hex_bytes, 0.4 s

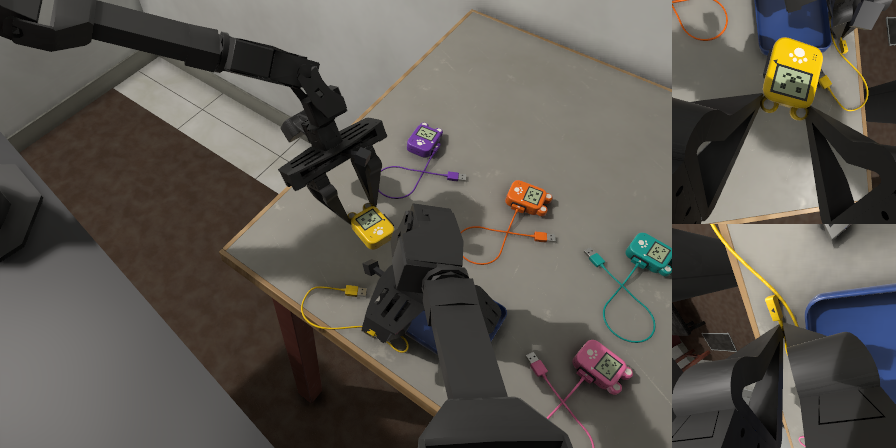R 48 690 288, -20 95 -24, 50 31 81, 2. L 14 621 449, 34 84 -41, -82 5 -58, 42. Camera 703, -2 83 56, 100 3 0

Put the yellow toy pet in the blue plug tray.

73E7956337AB7F1900FFF8037F08028167FC7E4857
